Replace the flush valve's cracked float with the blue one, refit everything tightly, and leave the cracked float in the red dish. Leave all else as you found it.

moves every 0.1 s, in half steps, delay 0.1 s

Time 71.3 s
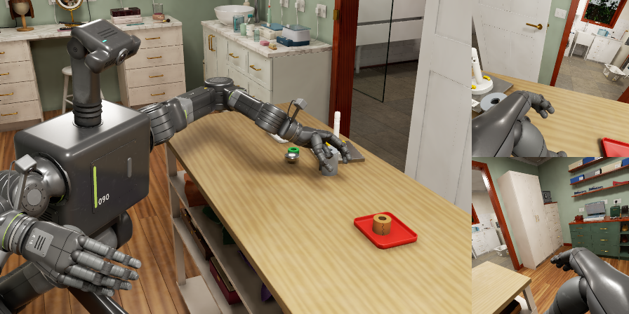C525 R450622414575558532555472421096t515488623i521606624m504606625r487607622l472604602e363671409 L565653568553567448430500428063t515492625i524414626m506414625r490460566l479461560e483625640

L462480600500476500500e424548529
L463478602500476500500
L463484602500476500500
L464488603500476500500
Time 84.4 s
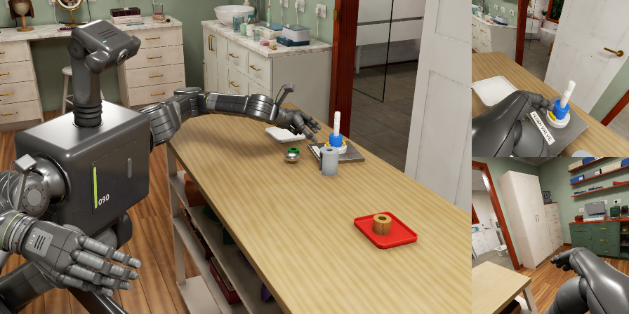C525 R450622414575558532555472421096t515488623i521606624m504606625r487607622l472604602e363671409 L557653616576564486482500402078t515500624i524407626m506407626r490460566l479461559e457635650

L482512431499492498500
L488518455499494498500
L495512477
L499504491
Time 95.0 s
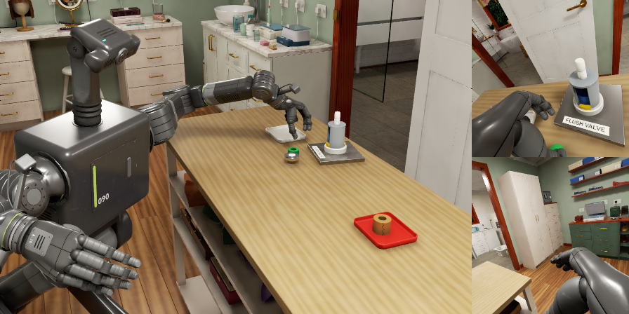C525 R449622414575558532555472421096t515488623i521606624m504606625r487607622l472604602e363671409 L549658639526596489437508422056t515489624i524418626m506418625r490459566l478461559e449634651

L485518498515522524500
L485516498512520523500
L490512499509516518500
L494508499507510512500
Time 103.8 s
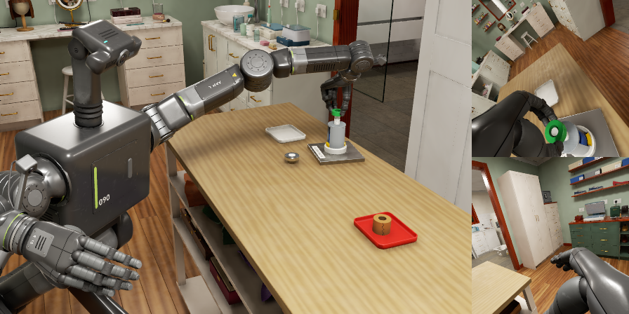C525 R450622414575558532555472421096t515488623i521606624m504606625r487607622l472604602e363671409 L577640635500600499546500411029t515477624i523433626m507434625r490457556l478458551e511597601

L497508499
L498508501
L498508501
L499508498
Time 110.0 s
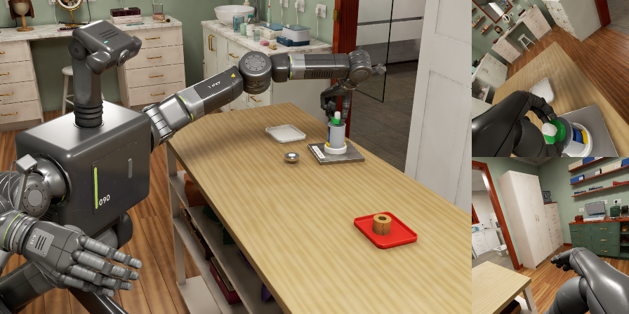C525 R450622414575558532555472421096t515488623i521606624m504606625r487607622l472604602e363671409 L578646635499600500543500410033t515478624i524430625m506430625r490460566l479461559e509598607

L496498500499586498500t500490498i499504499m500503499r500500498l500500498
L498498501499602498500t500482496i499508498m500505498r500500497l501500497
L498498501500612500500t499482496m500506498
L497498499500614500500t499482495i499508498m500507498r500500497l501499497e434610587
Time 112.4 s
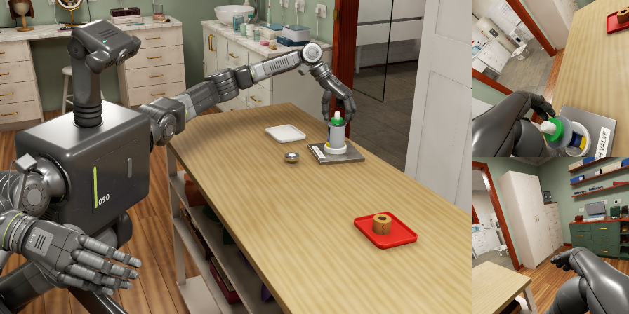C525 R450622414575558532555472421096t515488623i521606624m504606625r487607622l472604602e363671409 L577646635499600500411499546051t515486624i524421626m506420625r491461562l479462557e485620639

L502496499502414499500r499500502
L497496499501400502500
L497498499501390502500l500499501
L499498498500388500500r500499501
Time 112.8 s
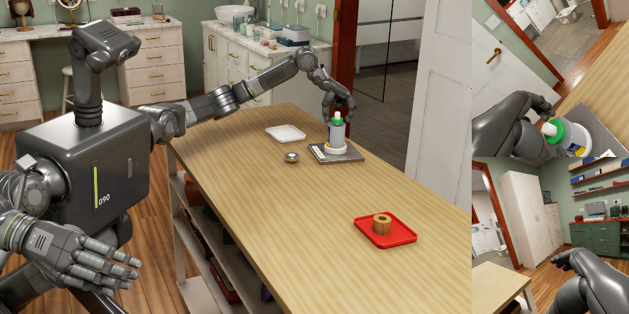C525 R450622414575558532555472421096t515488623i521606624m504606625r487607622l472604602e363671409 L578646635499600500401499486051t515486624i524421626m506420625r490461565l479462559e484632639

L500496500502390499500r500499501e515376486
L500496500500386500500
L502498499500384500500
L501496497500384500500
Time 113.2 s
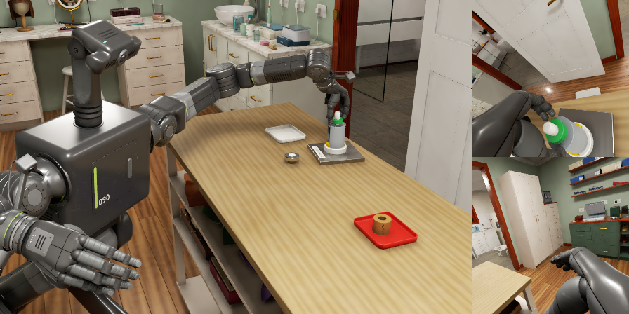C525 R450622414575558532555472421096t515488623i521606624m504606625r487607622l472604602e363671409 L577646635499600500442499419051t515486624i524421626m506420625r490460566l478461560e487609636

L501496497500388500500t500496500i500504500m500504500
L501498497502406499500t500495500i500505500m500505500
L499498498503418501500t500495500i500506500m500505500
L497498499501432502500t500496500i500506500m500505500
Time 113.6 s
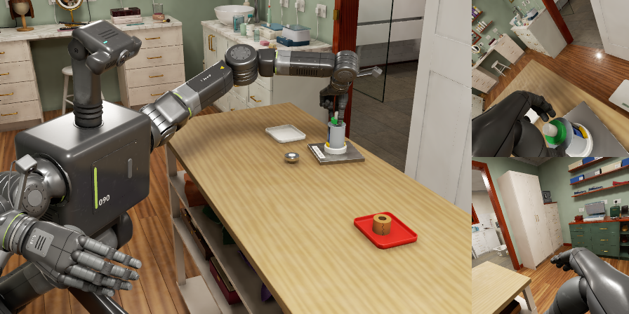C525 R450622414575558532555472421096t515488623i521606624m504606625r487607622l472604602e363671409 L578646635500600500516500401046t515484624i524424626m506423625r490460566l478461560e503596615

L499498498500460500500t500496500i500506500m500505500
Lt500496500i500506500m500505500
Lt500496500i500501500m500505500
L498496501500500500500t500496500m501500500
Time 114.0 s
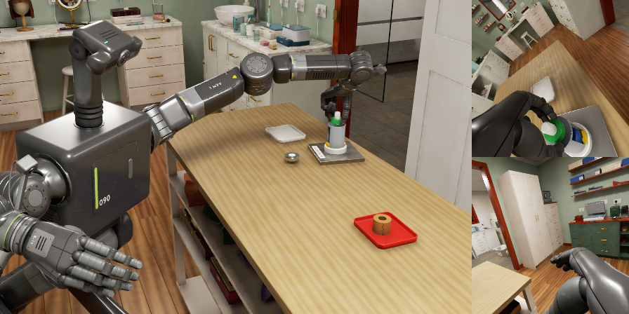C525 R450622414575558532555472421096t515488623i521606624m504606625r487607622l472604602e363671409 L578646634499600500546500411035t515479624i524429626m506428625r490460566l478461560e511600604

Lt500496500m500499500
Lt500496499i499505499m500503499
L498498501500508500500t501492498i499508498m499507498r500500497l501500498
L497498502500532500500
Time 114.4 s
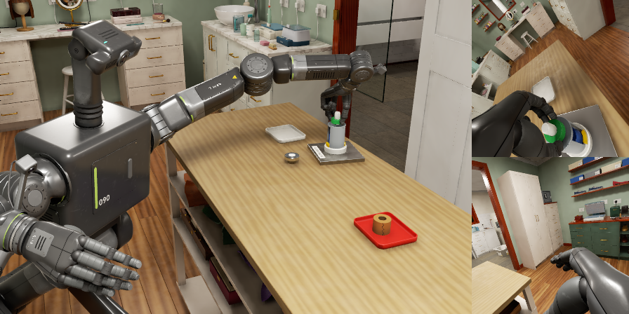C525 R450622414575558532555472421096t515488623i521606624m504606625r487607622l472604602e363671409 L578646634499600500546500411033t515476624i524429626m506428626r490460566l478461560e511600604

L497496502499558498500t501490498i499508498m500507498r500500497l501500497
L497496499499574498500t501488498r500500497
L497496499499592498500l501500498
L497496499500606500500t500487497r500500497l500500498
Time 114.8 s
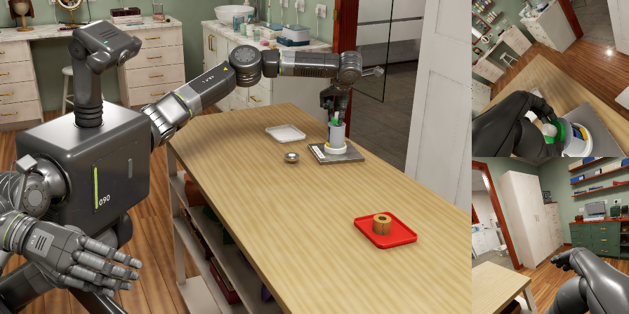C525 R450622414575558532555472421096t515488623i521606624m504606625r487607622l472604602e363671409 L578646635500600500520500402031t516477624i524431625m506432625r490460563l479461557e502596616

L497498499500612500500t500486497i499507499l500500498e423578599
L499498498500614500500t499484496i499508498m500506498r500499497l500500498
L499496498499612498500t499483496i499510498m500507498r500499497l500499498
L498496497500608500500l500499498e480642525
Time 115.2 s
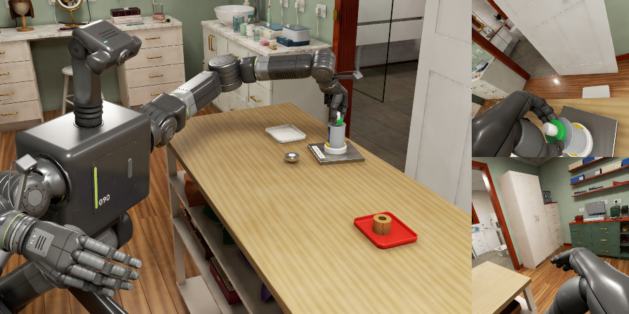C525 R450622414575558532555472421096t515488623i521606624m504606625r487607622l472604602e363671409 L578646635499600500438499421030t517476624i524431625m506431625r490460559l479460554e487610636

L498496497500606500500t498484496r500499498l500499498
L497496499500608500500t499486496i499509498
L497496499500600500500t500494499i499504499m500503499
L497498499500584500500t501500500i500499500m500500499r500501501l500500501
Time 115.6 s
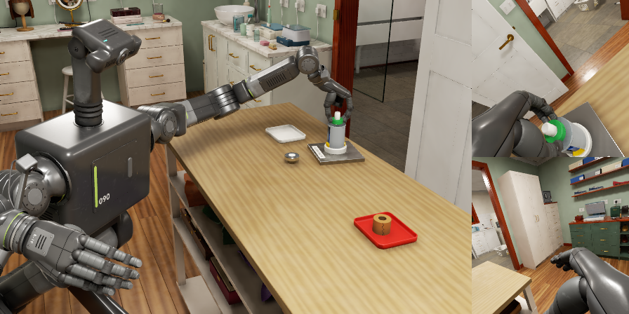C525 R450622414575558532555472421096t515488623i521606624m504606625r487607622l472604602e363671409 L578646635499600500403499478030t515476624i524431626m506431625r490459557l478459552e485632639

L496498498500574500500t501501500m500499500
L497496499500556500500t501501500i500498500m500498500
L498496501500528500500t500502500i500498500m500498500
L498498501500492500500t500504500i500496500m500496500
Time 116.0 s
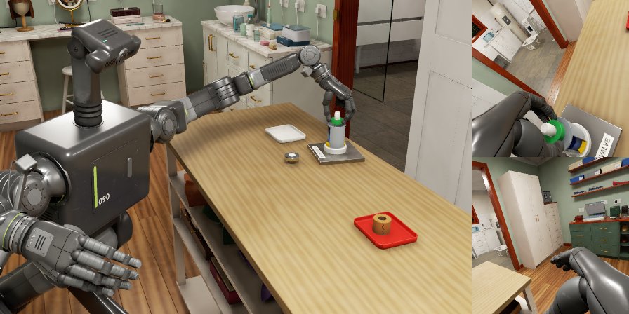C525 R450622414575558532555472421096t515488623i521606624m504606625r487607622l472604602e363671409 L578646634499600500409499540033t516478624i524430626m506429625r490460558l478459553e484622639

L499500498500458500500t499509500i500491500m500491500r500500502l501502502e503562501
L502500499500436500500t499507500r500499505l501501504
L498498501500422500500m500495500r500500505
L499494498502408499500l500500502
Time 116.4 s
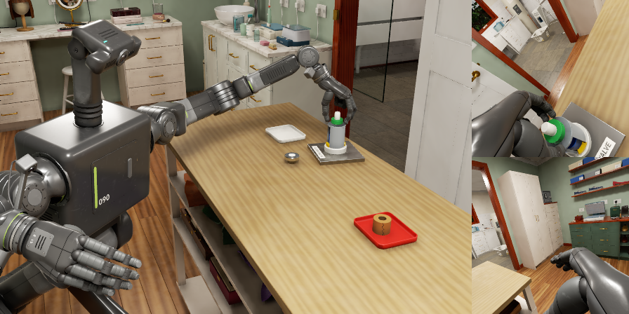C525 R450622414575558532555472421096t515488623i521606624m504606625r487607622l472604602e363671409 L578647635499600500402499519048t515485624i524422626m506421625r490460560l479461555e484630639

L499496498503396501500r500500502l500500502
L501496497501392502500r500500502
L499496498500392500500l500500502
L497496499500390500500r500500502
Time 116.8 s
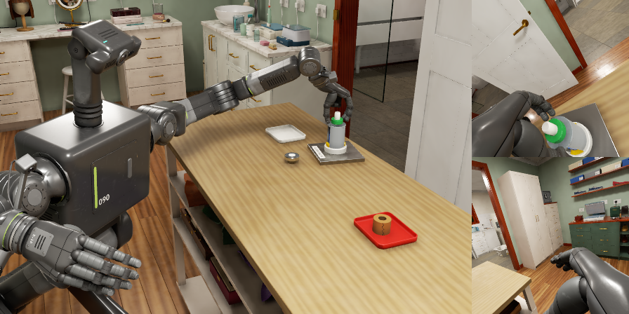C525 R450622414575558532555472421096t515488623i521606624m504606625r487607622l472604602e363671409 L578646635499600500413499450051t515486624i524420626m506420625r490459564l478461558e484625639

L498498501500386500500l500500501
L503496498502384499500
L502498496502388499500t500497500i500503500m500503500
L501498494502402499500t500495500i500505500m500505500l501500501
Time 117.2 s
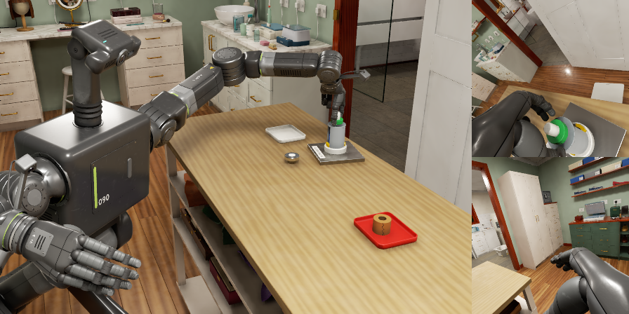C525 R450622414575558532555472421096t515488623i521606624m504606625r487607622l472604602e363671409 L577646636499600500476499403051t515486624i524420626m506420625r490460565l478461559e494598627

L501498497500416500500t500495500i500505500m500505500
L500498500500428500500t500496500i500506500m500505500
L497498499500454500500t500496500i500506500m500505500
Lt500496500i500506500m500505500
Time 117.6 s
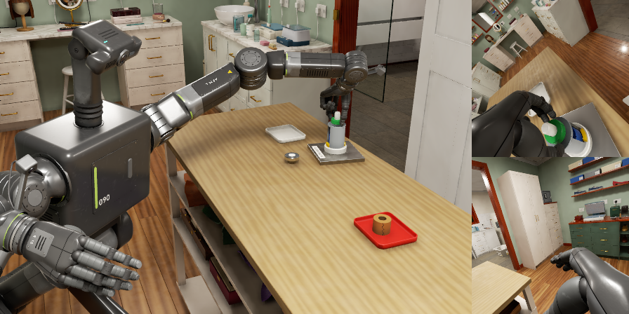C525 R450622414575558532555472421096t515488623i521606624m504606625r487607622l472604602e363671409 L578646635499600500533500406042t515482624i524425626m506425625r490459566l479461560e509598607

L497496502500496500500t500496500i500503500m500505500
L497496502500502500500t500496500i500501500m500501500
L498496501500528500500t500496500m500499500
L498496501500556500500t500495499i499505499m500503499l500500499
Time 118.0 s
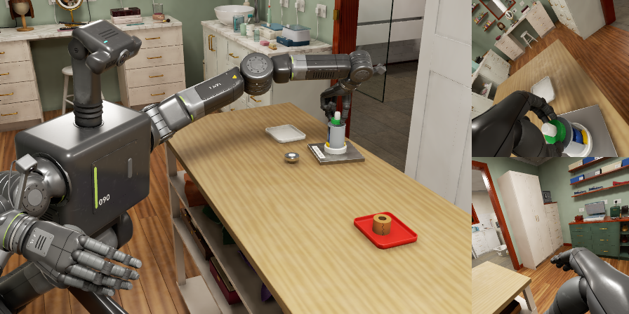C525 R450622414575558532555472421096t515488623i521606624m504606625r487607622l472604602e363671409 L578646635499600499546500411033t515478625i524430626m506430626r490459566l479461560e511600604

L496498500500572500500t501489497i499508498m500507497r500500497l500500497
L494498502499588498500t500483496i499510498m500510497
L497498502499602498500m500508498
L496498500499612498500t498483496r499500497l501500498
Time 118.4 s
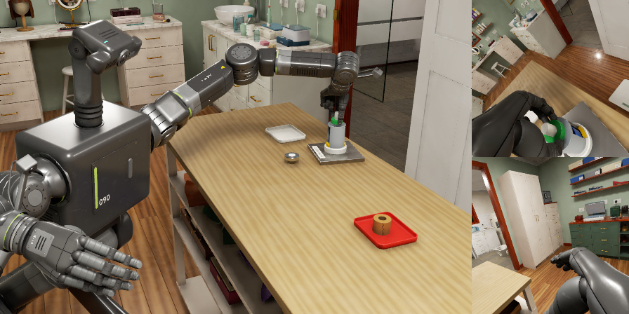C525 R450622414575558532555472421096t515488623i521606624m504606625r487607622l472604602e363671409 L578646635499600500508500400029t517476624i524432625m506431625r491459564l479461558e499596620

L496498500500616500500l501499498e430612592
L497498499500614500500r500500497l501500498
L497498499502608499500r500499497l500500498
L497498499502606499500
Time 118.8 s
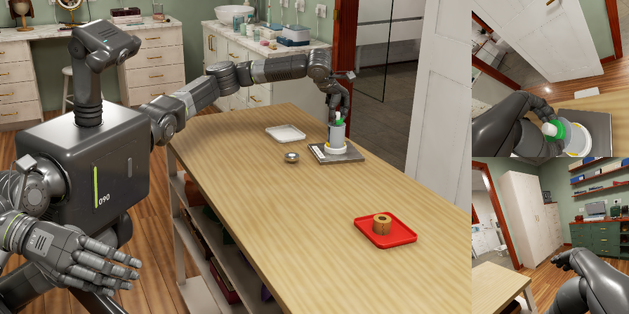C525 R450622414575558532555472421096t515488623i521606624m504606625r487607622l472604602e363671409 L578646635499600499426499432029t518476625i524432626m507432625r490460561l479460555e485616638

L497498499500610500500r500499497l500500498
L498498501500598500500t499492498i499504499m500504499r500500499l500500499
L498498501499580498500t501500500i501500500m500501500r500501501l500500501
L498498501500568500500t501501500i500499500m500499500e499454506
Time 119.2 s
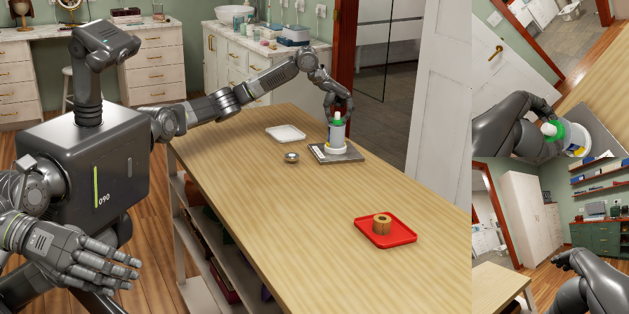C525 R450622414575558532555472421096t515488623i521606624m504606625r487607622l472604602e363671409 L578646634499600500400499493029t517475624i524432626m507431625r490459558l479460553e485634638

L497498499500562500500t500501500i500498500m500498500
L498498501500542500500t500502500i500498500m500498500
Lt499503500i500497500m500497500
L500498500500486500500t498509500i500491500m500492500r500500502l501500502e502528499
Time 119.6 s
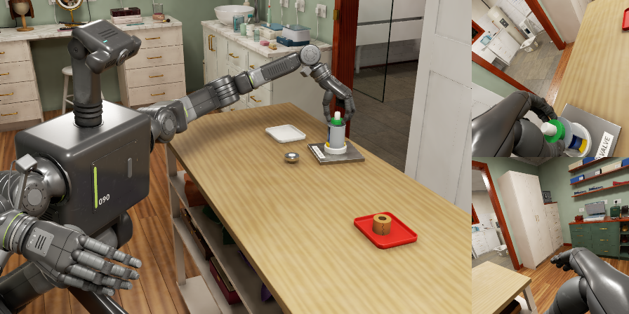C525 R450622414575558532555472421096t515488623i521606624m504606625r487607622l472604602e363671409 L578646634500600500408500540033t518477625i524430626m507429626r490460559l478460554e484622639

L499500498500458500500i499491500m500491500r500501503l500500502
L499500498500442500500t498506500m500494500r500500502
L500496500500434500500r500500502l500500502
L499496498500418500500r500500502
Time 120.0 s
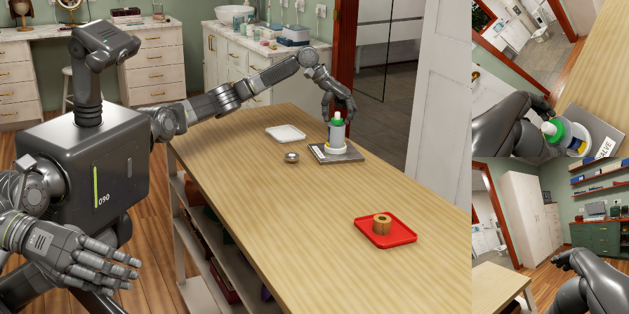C525 R450622414575558532555472421096t515488623i521606624m504606625r487607622l472604602e363671409 L578647635500600500403500526049t517485625i524422626m507421626r490460562l478460556e486632638

L498496497500402500500
L500498496500396500500r500500502l500500502
L500496500501396502500r500500502e496366505
L498496501501398502500
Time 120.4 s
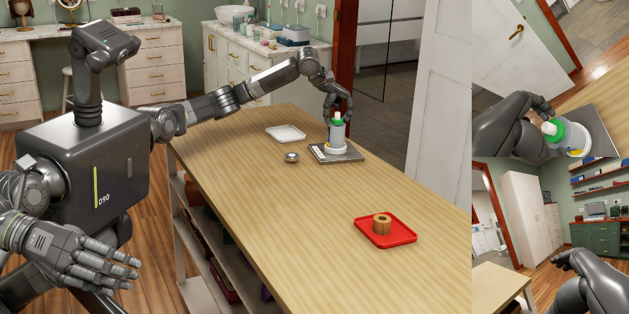C525 R450622414575558532555472421096t515488623i521606624m504606625r487607622l472604602e363671409 L578647635499600499410499456051t516487625i524420626m507420626r490460564l478460558e485629639

L500496496500396500500e535332440
L501496497501392497500
L502494499502390499500
L502498496500394500500t499495500i500505500m500506500
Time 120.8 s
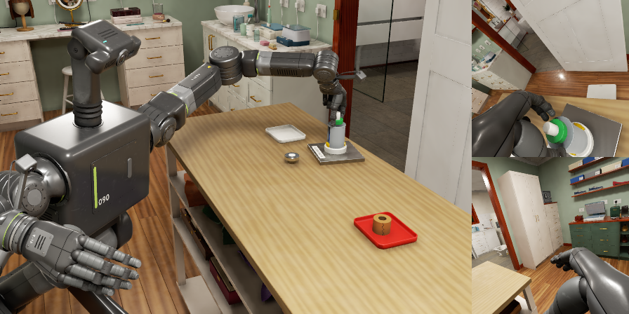C525 R450622414575558532555472421096t515488623i521606624m504606625r487607622l472604602e363671409 L577646635499600500465500406051t516487625i524420626m507420626r490460565l478460559e491598629

L501498497500408500500
L499498498500422500500t500495500i500505500m500506500
L497498499500438500500t500495500i500506500m500506500
L497498499500466500500t500496500i500507500m500506500
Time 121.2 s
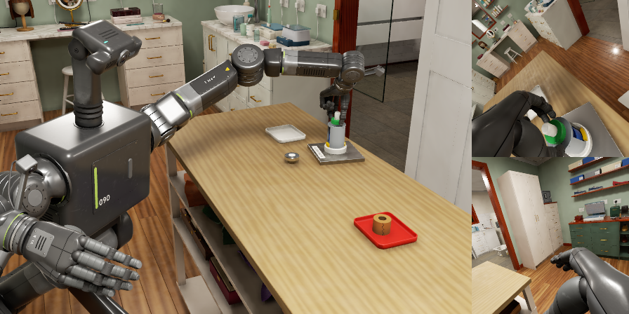C525 R450622414575558532555472421096t515488623i521606624m504606625r487607622l472604602e363671409 L578646635500600499532500405042t515482625i524425626m507426626r490460565l478460559e507596609

L498498501t500495500i500507500m500506500
Lt500495500i500507500m500501500
Lt500495499i500501499m500500499
L498496501502510499500t500494498i499504498m500504498
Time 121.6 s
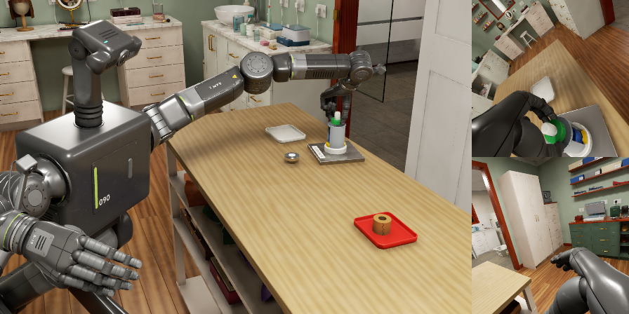C525 R450622414575558532555472421096t515488623i521606624m504606625r487607622l472604602e363671409 L578646635500600499546499411032t515478625i524431626m507431626r490460565l478460559e511599603

L498498501502538499500t501488497i499507498m499508498r500499498l501500498
L497496502500562500500t501488497i499508498r500500497
L497496502500578500500m500507498l501499497
L497496502500594500500r500500497
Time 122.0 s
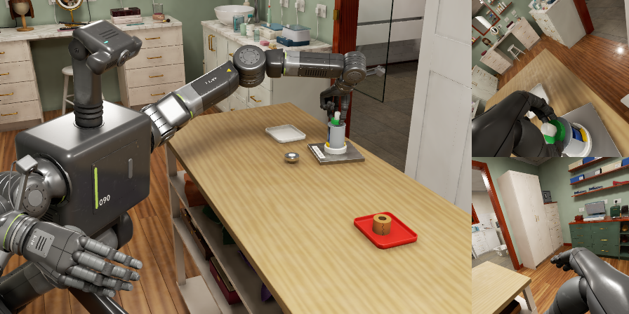C525 R450622414575558532555472421096t515488623i521606624m504606625r487607622l472604602e363671409 L578647635500600500530500405030t515477624i524432625m506432625r490460564l479460558e504595612

L497496499500606500500t499485497r500500497l500500498e417526600
L497498499498612501500t499483497i499507499m500506498l500500498e424574600
L497496499497612499500t499481495i499508498m500507497r500500497l500500498e442636589
L497496499499606498500i499509498l500499498
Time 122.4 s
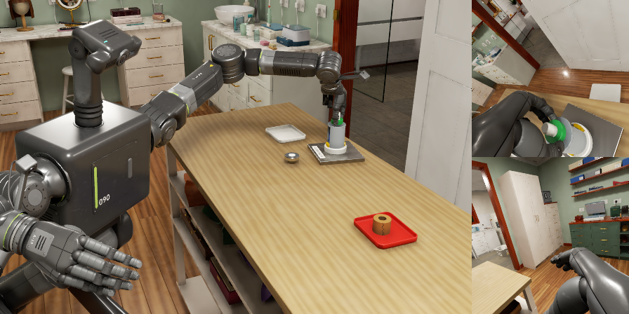C525 R450622414575558532555472421096t515488623i521606624m504606625r487607622l472604602e363671409 L578647635499600500453499412030t517477624i524432625m506433625r491460561l479460555e489601632

L499496498501602497500t498483496r500499497l500499498
L499496498502604499500l500499498e501616497
L497496499500606500500t499485496i499509498
L497496499500594500500t500493499i499503499m500504499r500500501
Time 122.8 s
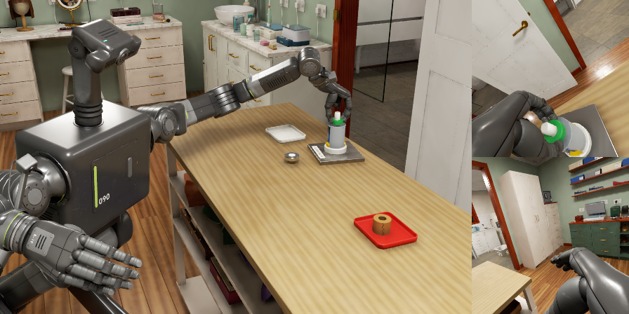C525 R450622414575558532555472421096t515488623i521606624m504606625r487607622l472604602e363671409 L578647635500600499405500469030t515477624i524432626m507432625r491459558l478459553e485632639

L497496499500576500500t501500500i500499500m500499500l500500501
L497496499500562500500t501501500i500498500
L497498499500558500500t501501500i500498500m500498500
L500496500502540499500t500502500i500498500m500498500
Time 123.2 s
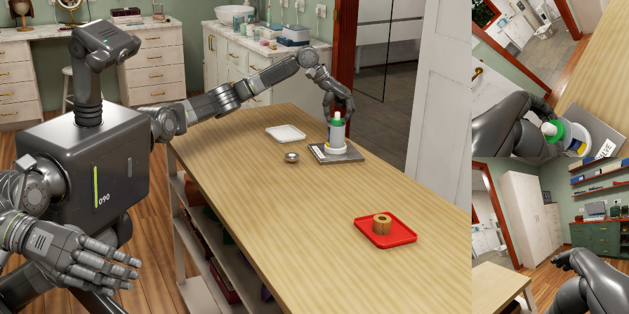C525 R450622414575558532555472421096t515488623i521606624m504606625r487607622l472604602e363671409 L578647635499600500404499526033t516478625i524431626m507430626r491459558l478459553e485629639

L498496501t500504500i500496500m500496500
L498500497500486500500t499509500i500490500m500490500r500500502l501502503e503530501
L501502497498458501500t499507500i500492500m500492500r500501504l500501503
L500500500500438500500t499504500l500500503
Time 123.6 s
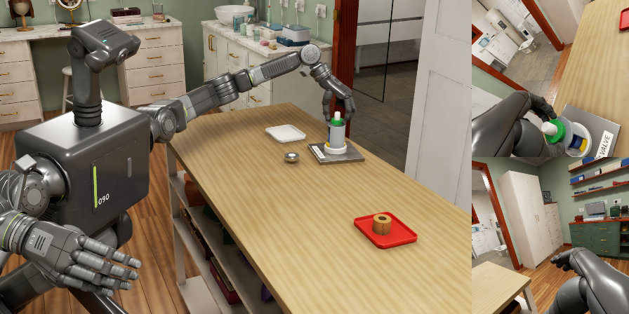C525 R450622414575558532555472421096t515488623i521606624m504606625r487607622l472604602e363671410 L577646634500600500408500539042t516482625i524426626m507425626r491459559l478459554e485623639

L499498498500428500500r500501503l500500503
L499496498502412499500l500500502
L499496498503398501500r500500502
L499496498501394502500l500501501
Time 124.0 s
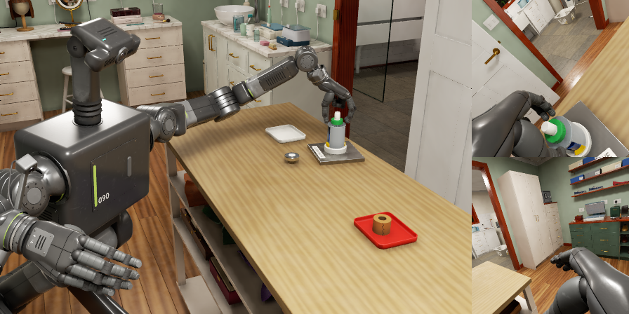C525 R450622414575558532555472421096t515488623i521606624m504606625r487607622l472604602e363671410 L578647635499600499400499497051t515486625i524420626m507420626r491461563l478460557e485633639

L499496498500394500500r499499502l501501502e507372496
L498496501500390500500
L501500497500386500500
L502494496502386499500r500500501
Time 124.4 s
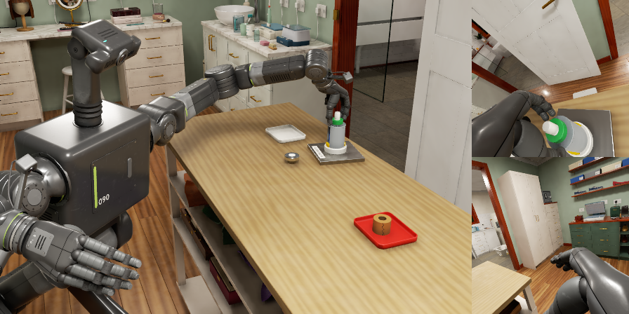C525 R450622414575558532555472421096t515488623i521606624m504606625r487607622l472604602e363671409 L577647635499600500437499422051t515486625i524420626m507420626r490460565l479461559e486610637

L501498497502386499500t500498500i500503500m500503500
L501496497502400499500t500495500i500505500m500506500
L501498497500414500500t500495500i500505500
L499498498500426500500t500495500i500506500m500506500
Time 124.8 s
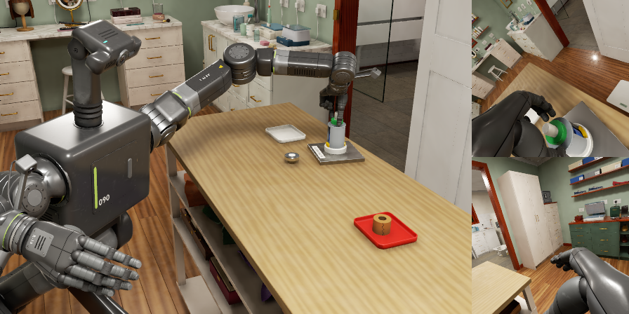C525 R450622414575558532555472421096t515488623i521606624m504606625r487607622l472604602e363671409 L578646635500600500512500401047t515485625i524423626m507423626r490460566l479461560e502596616

L497498499500450500500t500496500i500506500m500506500
Lt500496500i500506500m500506500
Lt500496500i500506500m500506500
Lt500495500i500502500m500501500
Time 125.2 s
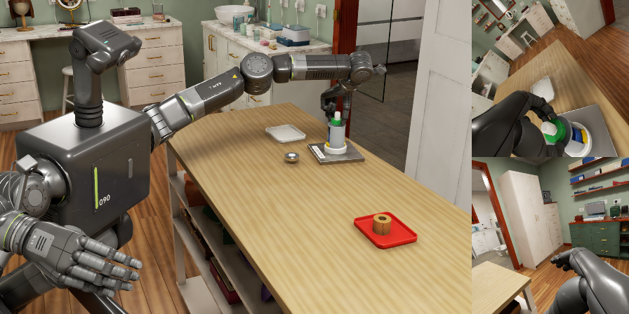C525 R450622414575558532555472421096t515488623i521606624m504606625r487607622l472604602e363671409 L578647634499600500547500412035t515479625i524430626m507430626r490460566l479461560e511600604

L498496501500524500500t500498499i499503499m500502499
L500498500500554500500t500491498i499505499m499505498r500499499l500500499
L498498501499572498500t501485497i499509498m499509497r500500497l500500497
L497496502499586498500t501482496i499510498m500509497
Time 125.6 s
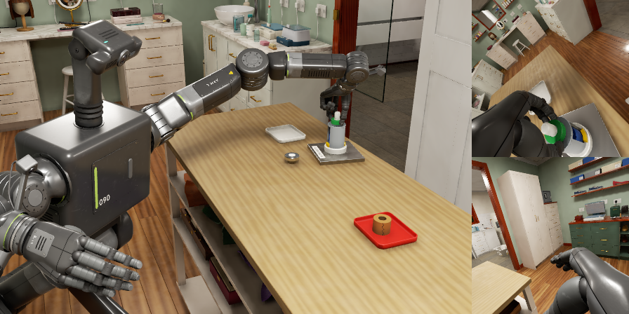C525 R450622414575558532555472421096t515488623i521606624m504606625r487607622l472604602e363671409 L578647635499600500536500407032t516478625i524431626m507431626r490460566l479461560e506597610

L498496501500600500500m500508497r500500497
L497498499500610500500t500481495i499509497m500508497r500500497l501499497
L497498499499610498500
L499496498499608498500t499481495r500500497
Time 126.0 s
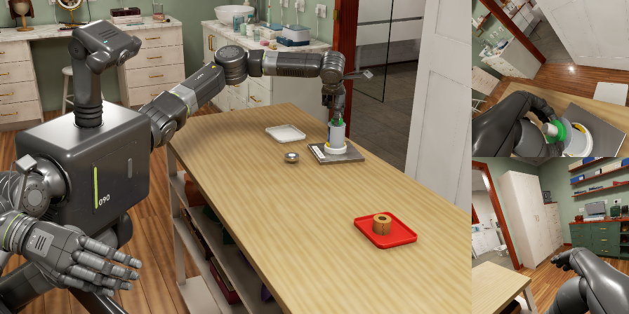C525 R450622414575558532555472421096t515488623i521606624m504606625r487607622l472604602e363671409 L578647635499600500462499408029t517477624i524433626m506433625r490460562l479460556e491601630

L499496498500604500500r500500497l500500498e479660534
L498496497500604500500
L497496499500606500500i498510498r500499497l500500498e503590493
L499496498502602499500t499488498i499507499m500506499r500499499
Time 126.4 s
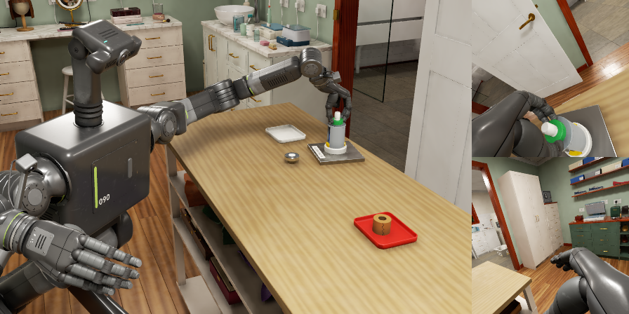C525 R450622414575558532555472421096t515488623i521606624m504606625r487607622l472604602e363671409 L578647635499600499408499460029t516477624i524432625m506433625r490460559l479460554e485630639

L497496499502584499500t500497500i500502500m500502500r500500501l500500501
L496496498500568500500t501501500i500499500m500499500
L498498497500560500500t501501499i500499499m500499499
L497498499500550500500t500502499i500498499m500498499
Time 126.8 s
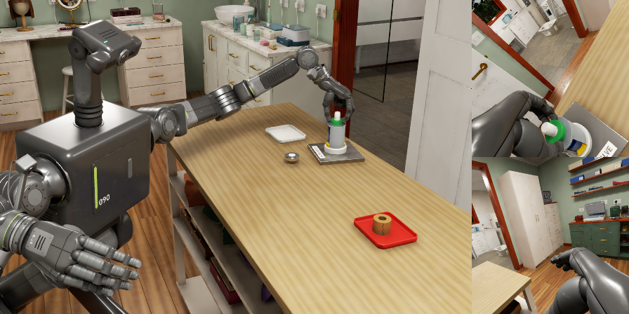C525 R450622414575558532555472421096t515488623i521606624m504606625r487607622l472604602e363671409 L578647635500600500402500521031t516478625i524431626m506432626r490460559l478460554e485631638

L497496499500530500500t500502500i500498500m500498500
L497498499500502500500t500506500i500492500m500492500r500500502l501500501
L499500498500470500500t499508500i500490500m500488499l501501503e501546502
L501500497500446500500t499506500i500492500l500501504
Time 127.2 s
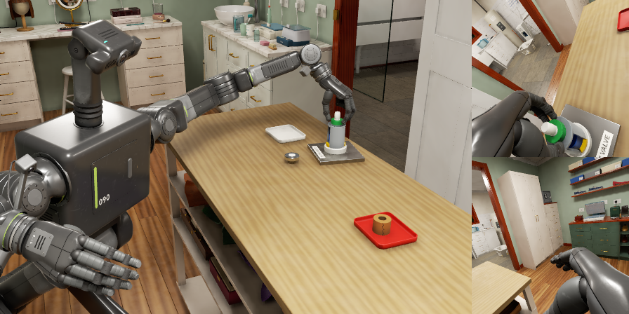C525 R450622414575558532555472421096t515488623i521606624m504606625r487607622l472604602e363671409 L577646635500600500409500542038t516481624i524428625m506428626r490460560l478460554e485622639

L498498501501432502500t499503500i499497500m500496500r500500502l500501504
L500496500500420500500r500500502l500500502
L499496498501404502500m500502500l500500502
L498498497501394502500m500501500r500500502
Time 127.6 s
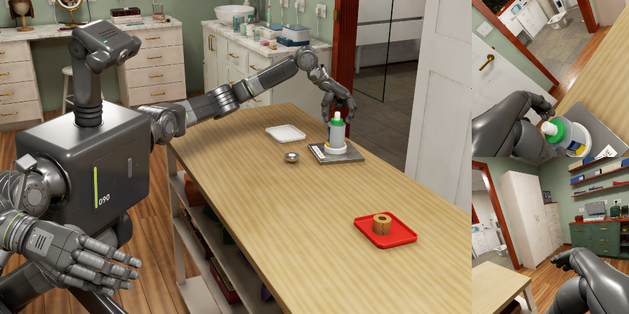C525 R450622414575558532555472421096t515488623i521606624m504606625r487607622l472604602e363671409 L578647635499600499400499505052t515487624i524420625m506418625r491460562l479461558e484632639

L501496497502394499500r500500502
L500496500502394499500
L498496501500390500500r500500502
L499496498500386500500
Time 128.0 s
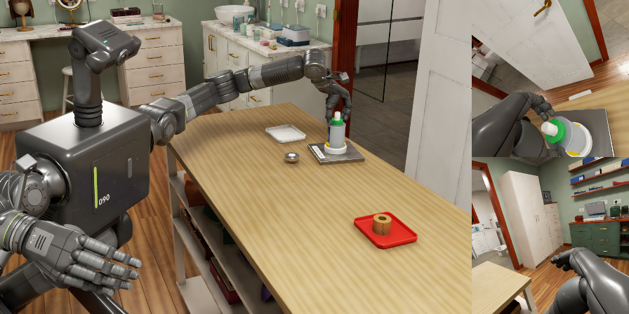C525 R450622414575558532555472421096t515488623i521606624m504606625r487607622l472604602e363671409 L577647635499600500430499429052t515487624i523420625m506420625r491460565l478461560e486615638

L501496497502384499500
L502498496502392499500t500495500i500505500m500505500
L502498496500408500500
L499498498500420500500t500495500i500505500m500505500
